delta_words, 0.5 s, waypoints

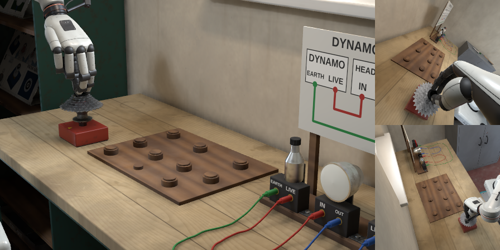R -295 428 1644, -1 100 2, 56 2 -83, 11, tips 20 51 177, 33 83 178, 9 83 178, -14 57 94, -31 55 85. Camera 581, 0 31 95, 100 1 0

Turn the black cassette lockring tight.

R up 4 away 2 tipnear 2 cw 19 open 3t503498500i500500500m500500500r500500500l501500499
